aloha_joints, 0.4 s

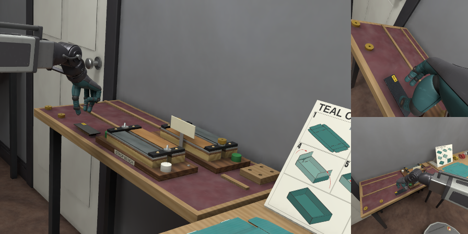R joints -39 83 51 2 -46 -2, 529 423 83, -1 1 -100, 75 66 0, 32, tips 15 24 122, 24 71 123, 6 71 123, -9 31 78, -18 32 70. Torso joints 665. Base. Camera 200 -1090 527, 39 88 -28, 92 -38 9
[-0.689, 1.455, 0.051, 0.036, -0.810, -0.042, 0.35, 0.015, 0.024, 0.122, 0.024, 0.071, 0.123, 0.006, 0.071, 0.123, -0.009, 0.031, 0.078, -0.018, 0.032, 0.070, 0.665, 0.000, 0.000, 0.000]

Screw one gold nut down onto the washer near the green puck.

[-0.767, 1.460, 0.116, 0.285, -0.867, -0.457, 0.36, 0.015, 0.023, 0.122, 0.024, 0.072, 0.123, 0.006, 0.072, 0.123, -0.009, 0.031, 0.078, -0.017, 0.032, 0.071, 0.665, 0.000, 0.000, 0.000]
